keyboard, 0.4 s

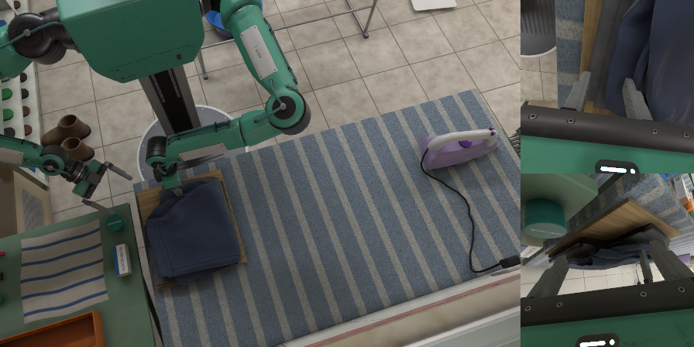R -448 1129 395, 71 65 -27, 36 0 93, 110. L -277 1157 434, 3 100 -9, 30 -9 -95, 44. Base. Camera 2037, -1 93 38, 100 1 0

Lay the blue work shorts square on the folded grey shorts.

L> f6
